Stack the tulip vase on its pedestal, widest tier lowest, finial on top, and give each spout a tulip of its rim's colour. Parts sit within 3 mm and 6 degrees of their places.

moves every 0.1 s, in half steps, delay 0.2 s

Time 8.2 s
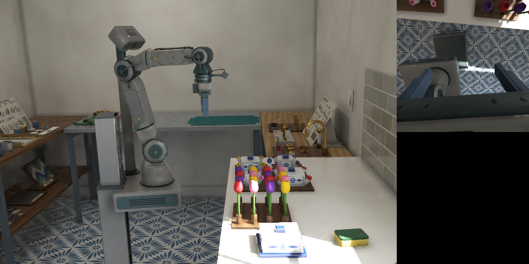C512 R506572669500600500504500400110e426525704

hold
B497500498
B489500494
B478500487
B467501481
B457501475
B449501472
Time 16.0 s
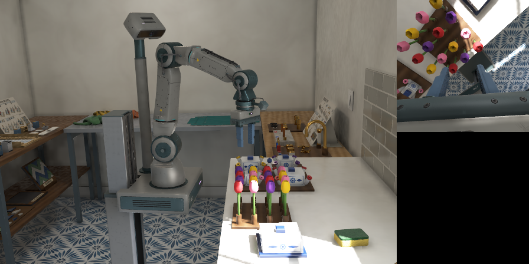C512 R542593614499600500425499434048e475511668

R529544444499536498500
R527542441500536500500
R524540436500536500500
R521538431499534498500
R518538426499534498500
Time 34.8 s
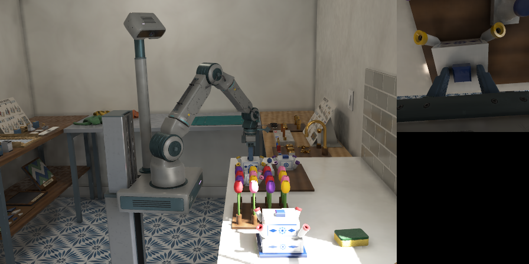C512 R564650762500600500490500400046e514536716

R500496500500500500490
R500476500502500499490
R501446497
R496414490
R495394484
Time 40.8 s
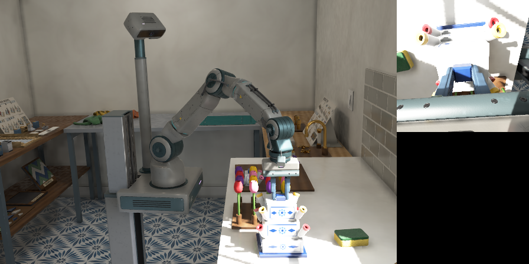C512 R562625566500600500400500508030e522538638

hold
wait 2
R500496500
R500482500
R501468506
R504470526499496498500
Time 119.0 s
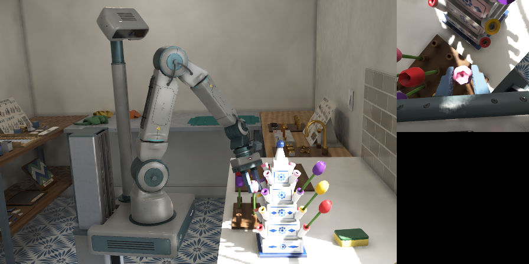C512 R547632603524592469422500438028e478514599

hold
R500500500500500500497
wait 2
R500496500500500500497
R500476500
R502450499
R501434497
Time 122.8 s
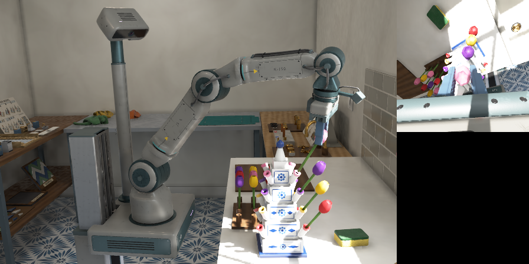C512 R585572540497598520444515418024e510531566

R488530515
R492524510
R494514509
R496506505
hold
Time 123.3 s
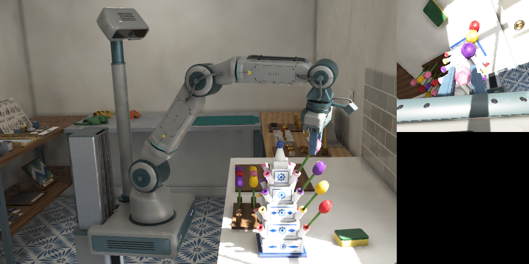C512 R582580544497598520445515418024e505527570

hold
R502500499500500500520
hold
R500500500
hold
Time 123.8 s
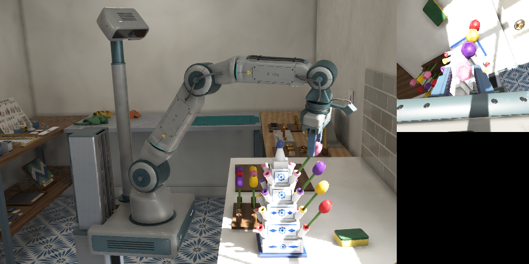C512 R582580544497598520445515418044e505527570

R499496498
R503476493
R506456487
R506452487
R505456492
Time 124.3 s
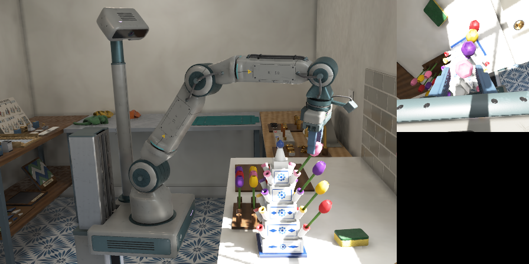C512 R582577543497598520445515418044e505527570

R500464519
R494476551497500499500
R486496581494502499500
R481514599493502500500
R480532601493502500500
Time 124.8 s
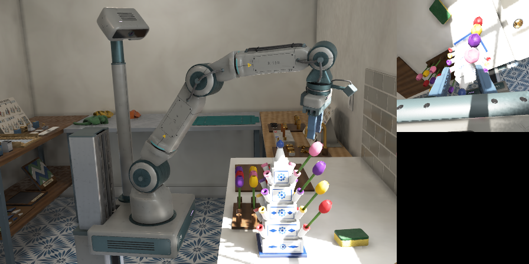C512 R582568549498598519444515418044e505527571

R480542597492502498500
R478550594490502499500
R477554592490502499500
R477558589491502501500
R476562587491502501500
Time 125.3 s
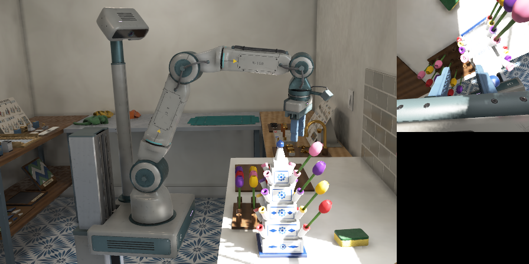C512 R576578575499599511443508418044e492518584

R475564586492502498500
R474566584492502498500
R474568579493502500500
R475570578493502500500
R473572575
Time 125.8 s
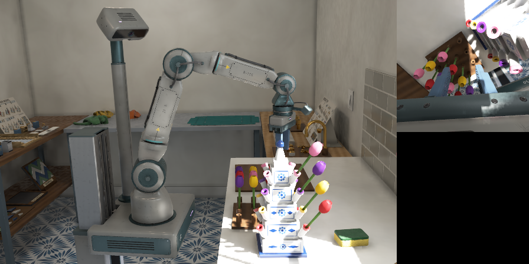C512 R569598601500600502441501419044e485515592

R472572569
R480562548
R490548522
R496528509
hold
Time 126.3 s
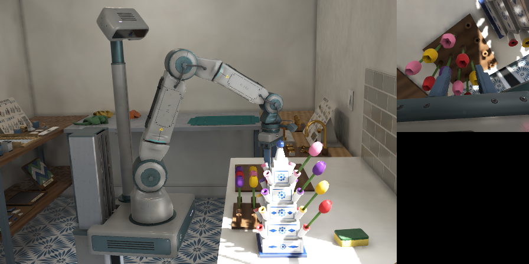C512 R563614615500600500441500420044e487516596

hold
hold
R499516498
R498536497
R499556498
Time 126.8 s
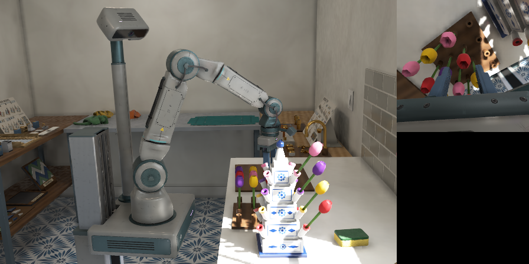C512 R563617616500600500441500420044e488516597

R499564498500502500497
R497556499
R500538500500500500497
R500518500
R500504500500500500497
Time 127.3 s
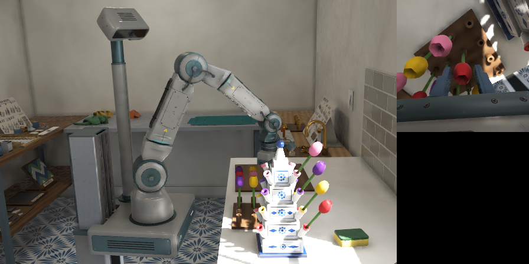C512 R563631616500600500440500420038e495519598

hold
R500500500500500500497
R500500500
R500500500500500500497
hold
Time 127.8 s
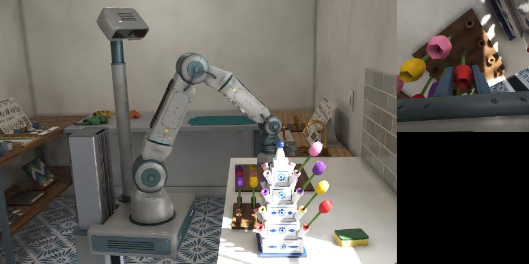C512 R563633616500600500440500420032e496520598

R500500500500500500497
hold
R500496500500500500497
R499476498
R499454498500500500497
R499436498
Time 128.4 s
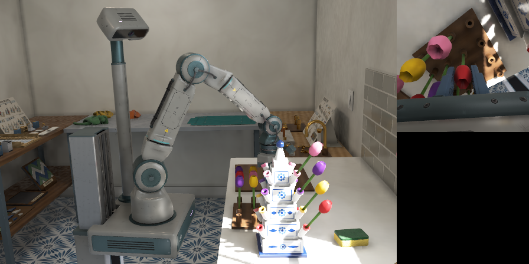C512 R563632616500600500440500420028e496520598

R496430498
R485434488500500500497
R469446472
R452456452502502496500
R440464436506504494500
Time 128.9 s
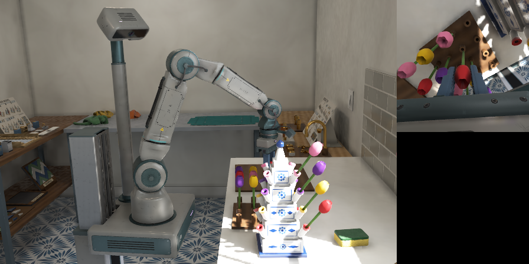C512 R561617615500600500440500420026e487516596

R436472427509508492500
R439480423513510490500
R444484420514512489500
R447486418514514489500
R449490414516514488500
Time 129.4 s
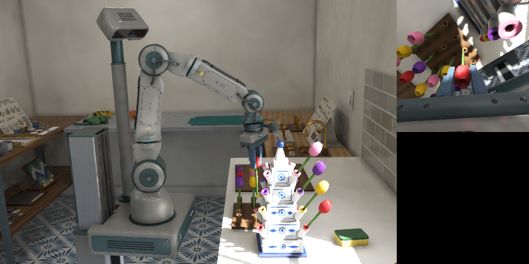C512 R546608598506600507436510423025e464511591

R455492411517514485500
R460494407517514485500
R464496407515514486500
R469500404516512488500
R473502402516512488500
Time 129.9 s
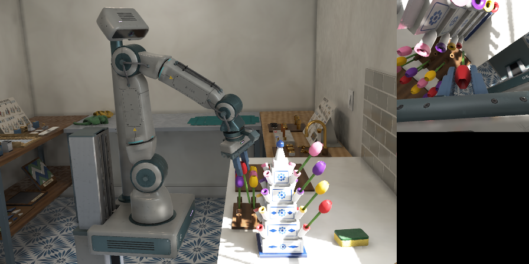C512 R533605574521595521430530435025e446511589

R482506401513512487500
R489510401513512487500
R498516409511510491500
R507520423509508492500
R511522453
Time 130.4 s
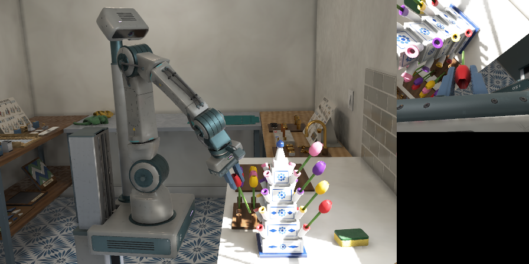C512 R527606548536588532428548450025e454511585

R510520482502502499500
R505512497
hold
hold
hold
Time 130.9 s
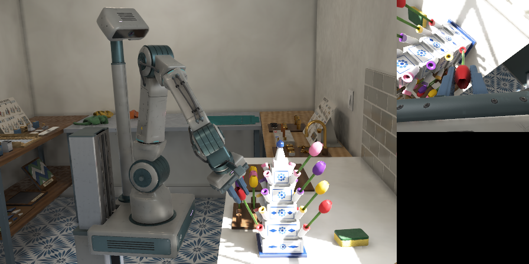C512 R529611537540585534428552455025e469512580

R501500502
hold
R501500502
R501500502
hold
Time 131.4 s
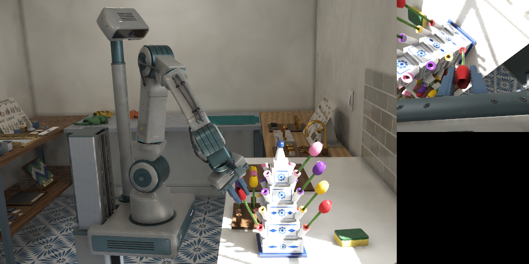C512 R529611537540585534428552455025e468512580

hold
R504510507499502498500
R507520512498502497500
R511526514
R516532514
R517534513
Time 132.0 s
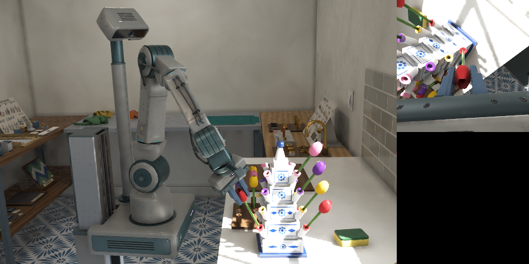C512 R530613539542585533428553455025e469512580

R515530512
R511524510
R507516507
R504508502
hold
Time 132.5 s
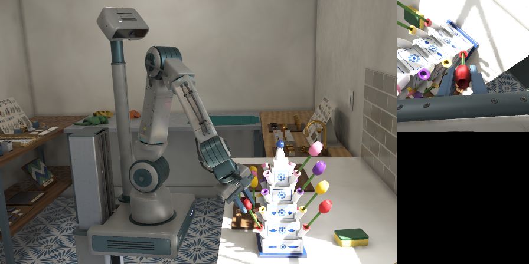C512 R534621542542585533428553455025e475513578

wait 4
R499498498
hold
hold
hold
R501502502
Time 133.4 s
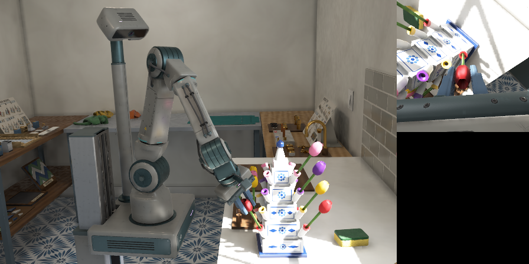C512 R534622542542585533428553455025e475513578

R501504502e506502506
Re506502506
hold
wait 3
R500500500500500500519
hold
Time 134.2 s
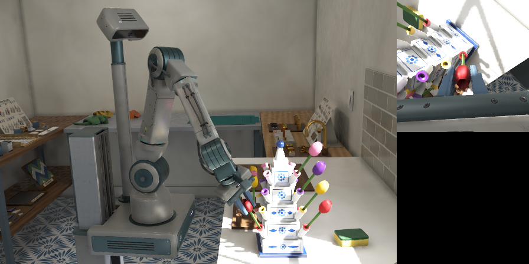C512 R534622542542585533428553455025e476514579

hold
hold
R495490496
R487472489
R479458485
